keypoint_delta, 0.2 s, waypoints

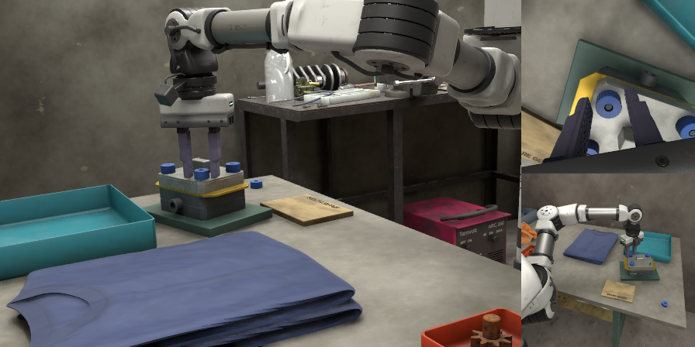R -109 228 1070, 0 100 0, -98 0 22, 34. Base. Camera 328, -1 22 98, 100 6 0

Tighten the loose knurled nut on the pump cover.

R501500501498500499498499499 B500500500
